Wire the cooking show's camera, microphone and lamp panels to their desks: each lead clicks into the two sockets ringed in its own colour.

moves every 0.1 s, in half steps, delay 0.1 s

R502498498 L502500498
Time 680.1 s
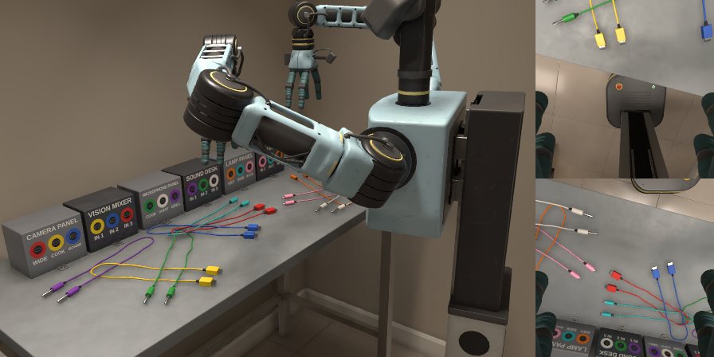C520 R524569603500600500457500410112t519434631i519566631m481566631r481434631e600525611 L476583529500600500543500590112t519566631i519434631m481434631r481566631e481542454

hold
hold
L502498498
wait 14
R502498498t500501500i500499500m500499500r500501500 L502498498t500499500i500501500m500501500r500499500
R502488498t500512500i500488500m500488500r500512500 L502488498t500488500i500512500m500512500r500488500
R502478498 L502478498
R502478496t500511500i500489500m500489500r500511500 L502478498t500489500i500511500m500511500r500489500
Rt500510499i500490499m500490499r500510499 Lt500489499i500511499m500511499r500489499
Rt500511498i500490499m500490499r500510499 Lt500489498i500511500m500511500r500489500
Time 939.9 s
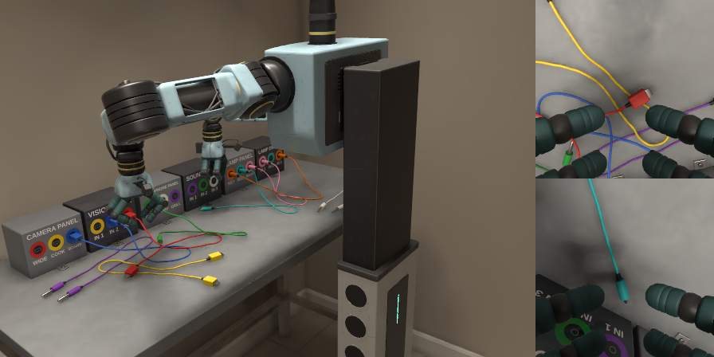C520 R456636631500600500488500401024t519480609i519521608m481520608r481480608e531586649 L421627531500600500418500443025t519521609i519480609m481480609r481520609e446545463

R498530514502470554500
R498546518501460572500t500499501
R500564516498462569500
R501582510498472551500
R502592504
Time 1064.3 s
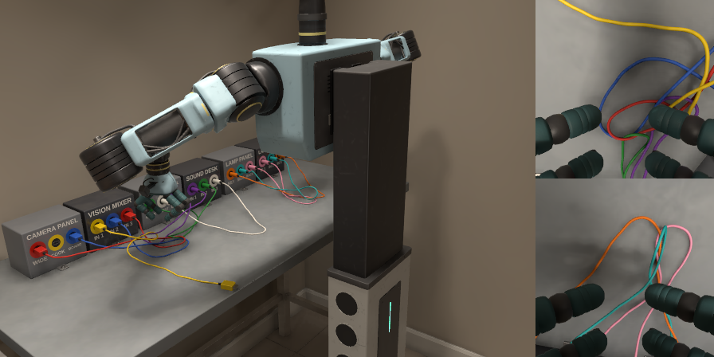C520 R532626665500600500457500410024t519480609i519520609m481520609r481480609e602543652 L431637562499600500407499537029t519522609i519478609m481477609r481522609e425574486

L628502511500630500500
L626504509500628500500
L620502508500622500500
L599502506500602498500
L575500503500576498500
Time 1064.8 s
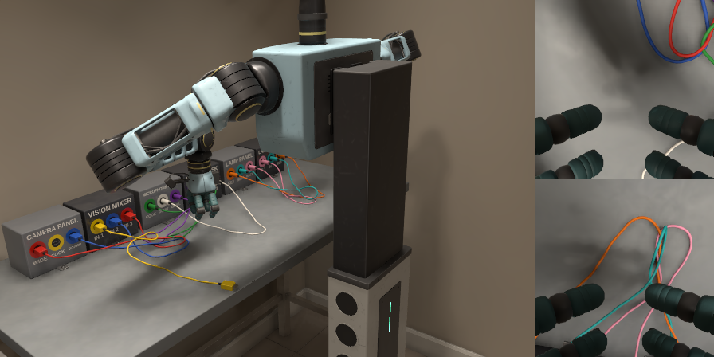C520 R532626665500600500457500410024t519480609i519520609m481520609r481480609e602543652 L457638565499600500472500596029t519522609i519478609m481477609r481522609e425578495

L543500503500546498500
L520500500
hold
hold
hold
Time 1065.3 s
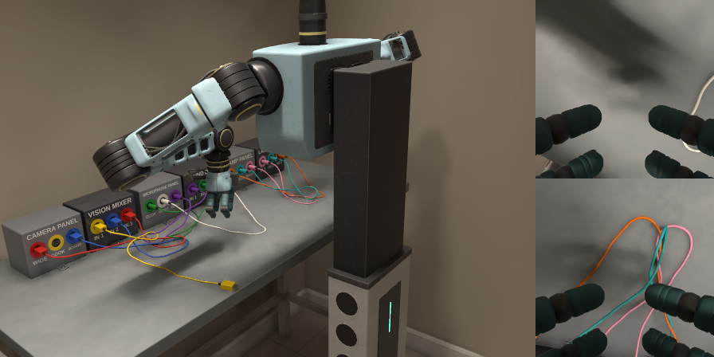C520 R532626665500600500457500410024t519480609i519520609m481520609r481480609e602543652 L466638566500600500507500600029t519522609i519478609m481477609r481522609e425580501

hold
hold
L500500496
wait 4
B496505496
B489513489
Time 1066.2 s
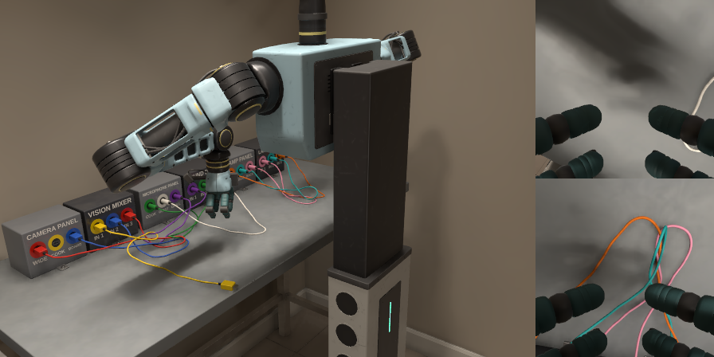C520 R532626665500600500457500410024t519480609i519520609m481520609r481480609e602543652 L466638565500600500507500600029t519522609i519478609m481477609r481522609e425580501

B480523480
B472532473
B466541467
B462547462
B459550459
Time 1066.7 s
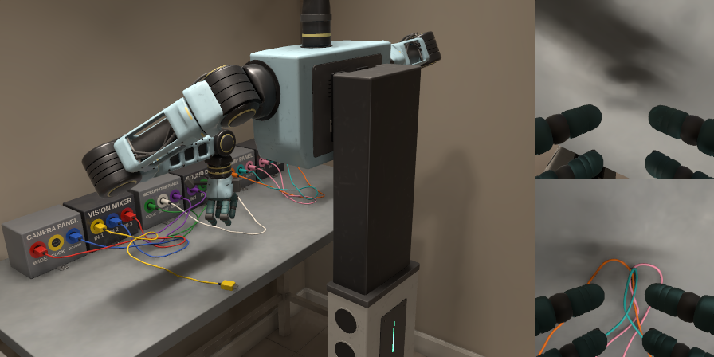C520 R543626644500600500449500414024t519480609i519520609m481520609r481480609e610543630 L468638551500600500516500599029t519522609i519478609m481477609r481522609e422579492

B457552457
B457552457
B459550458
B462546462
B467540467
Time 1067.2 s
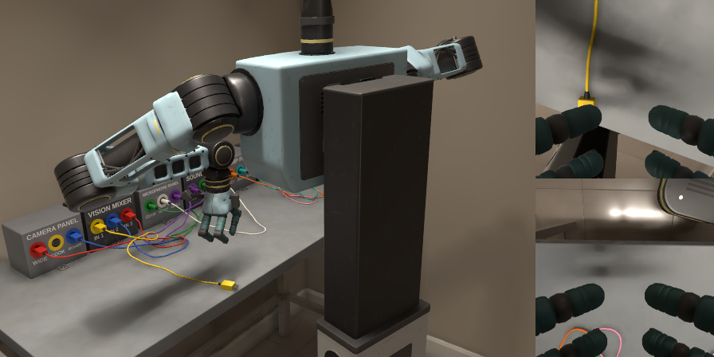C520 R557626608500600500437500422024t519480609i519520609m481520609r481480609e621543584 L469638527500600500531500595029t519522609i519478609m481477609r481522609e414580476

B473533473
B480524480
B488514489
hold
hold
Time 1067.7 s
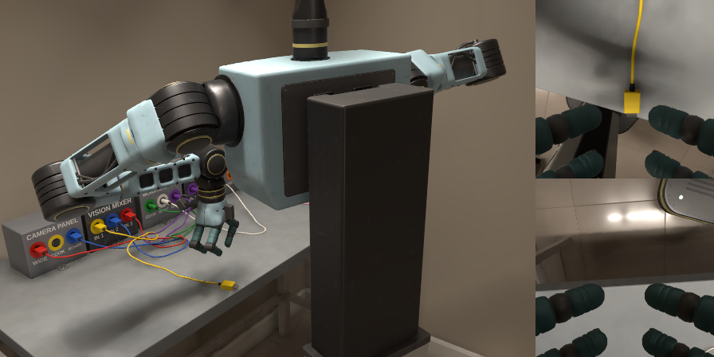C520 R561626588500600500431500427024t519480609i519520609m481520609r481480609e624543556 L467638514500600500538500593029t519522609i519478609m481477609r481522609e409580467

hold
hold
hold
hold
hold
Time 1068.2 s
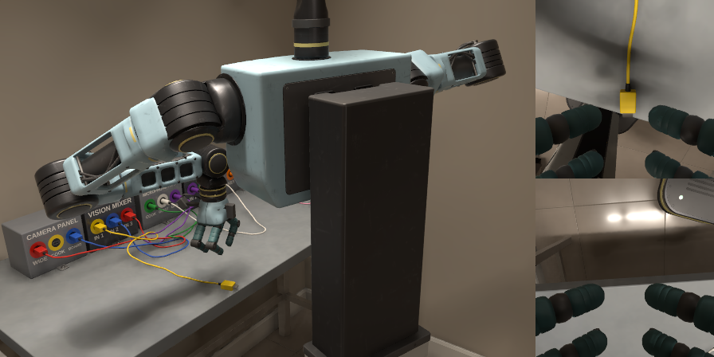C520 R561626590500600500431500427024t519480609i519520609m481520609r481480609e624543556 L468638516500600500537500593029t519522609i519478609m481477609r481522609e409580467

hold
hold
L500514502
L498532502
L497560506500498500500
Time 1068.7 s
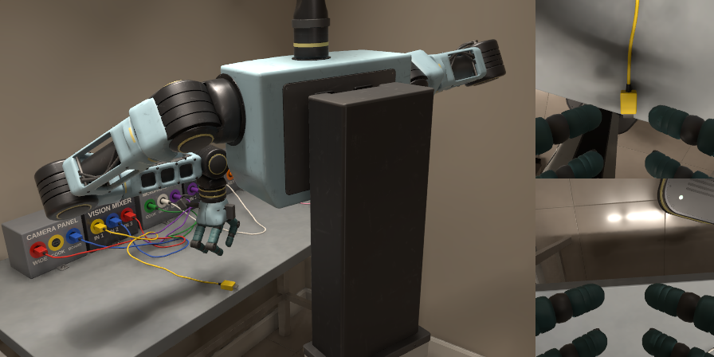C520 R561626590500600500431500427024t519480609i519520609m481520609r481480609e624543556 L468639516500600500537500593029t519522609i519478609m481477609r481522609e409580467

L495582509
L495594509
L497594504
L498582500
L500566498t500495500i500505500m500505500r500495500
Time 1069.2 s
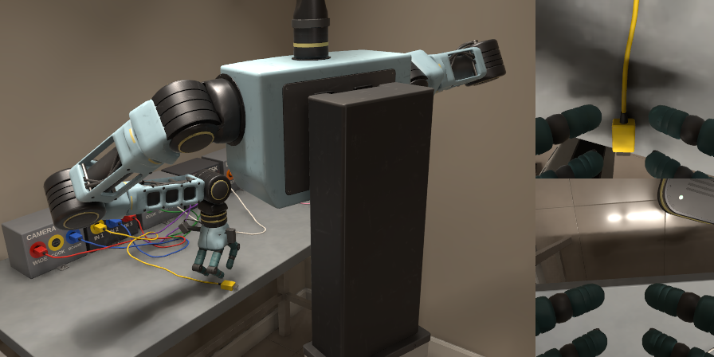C520 R561626590500600500431500427024t519480609i519520609m481520609r481480609e624543556 L467656518500600499537501593029t519522609i519478609m481477609r481522609e412584467

L500546498
L498528498t500495500i500505500m500505500
L500514498t500495500i500505500m500505500r500495500
Lt500495500i500505500m500505500r500495500
Lt500495500i500505500m500499500r500500501
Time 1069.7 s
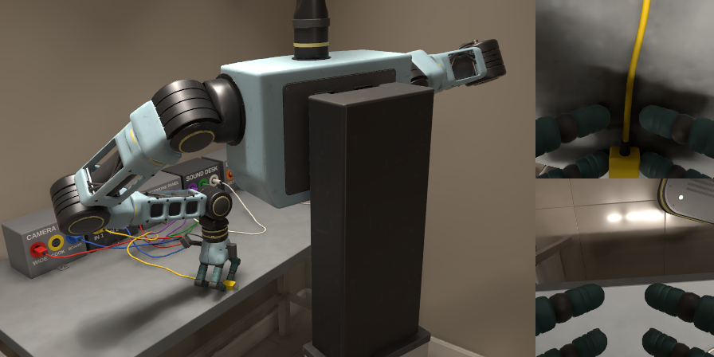C520 R561626590500600500431500427024t519480609i519520609m481520609r481480609e624543556 L467664518500600500537500593016t519516609i519484609m481483609r481517609e414587467

Lt500495500i500505500m500499500r500501500
Lt500495500i500505500
Lt500495500i500505500
Lt500496501i500504501
Lt500496501i500504501
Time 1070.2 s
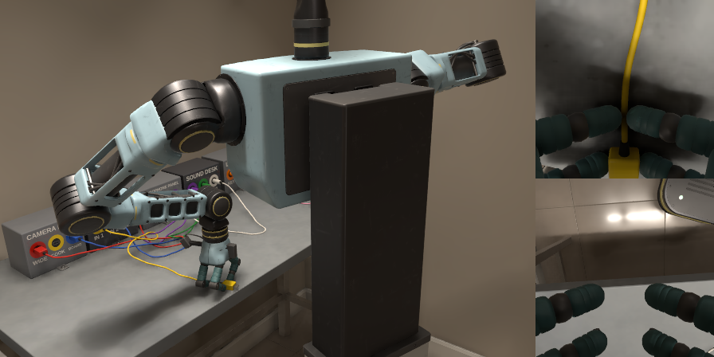C520 R561626590500600500431500427024t519480609i519520609m481520609r481480609e624543556 L467664518500600500537500593001t519508608i519491608m481482608r481517608e414587467

Lt500496501i500504501
Lt500499500i500505500
L500498496t500494495i500510493m500510494r500490494
L500488496t500488489i500518483m500520485r500481485
L496468497500496500500t500484483i500522474m500524477r500476477
L490442499500490500500i500521476m500523478r500477478
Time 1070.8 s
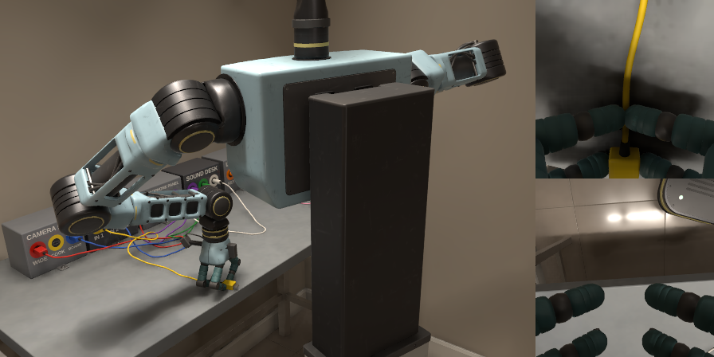C520 R561626590500600500431500427024t519480609i519520609m481520609r481480609e624543556 L467663518500600500537500593000t519506609i519494608m481484608r481516608e414587467

L470420502500472500500t500486486i500520478
L442404507500444500500i500519480r500478479
L413402510500416500500
L389408513500394500500
L375428515500380500500t500486487
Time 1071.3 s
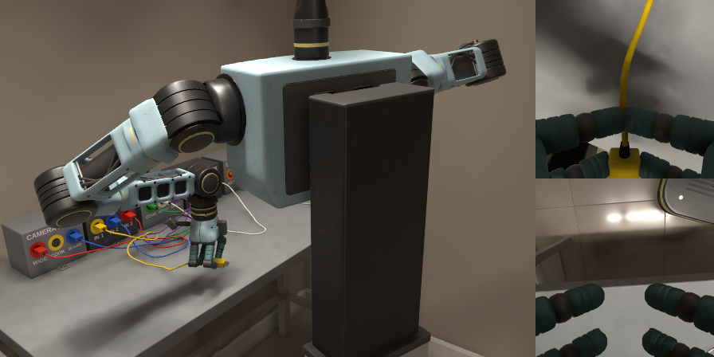C520 R561626590500600500431500427024t519480609i519520609m481520609r481480609e624543556 L460648519500600500512500599000t519505607i519495606m481485607r481515607e409581463

L369454516500374500500
L367476518500370500500
L367490518500370500500
L367496518500370500500
L367498516500370500500
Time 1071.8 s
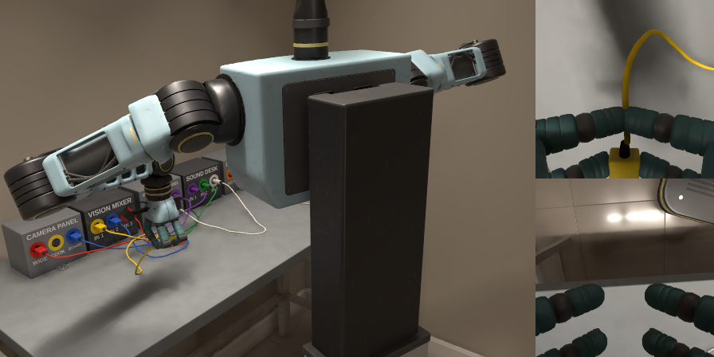C520 R561626590500600500431500427024t519480609i519520609m481520609r481480609e624543556 L434639523500600500432500573000t519505607i519495607m481485607r481515607e404573453

L365498516500370502500
L365498516500370502500
L367500518500370502500
L367500518500370502500
L371504519500376502500
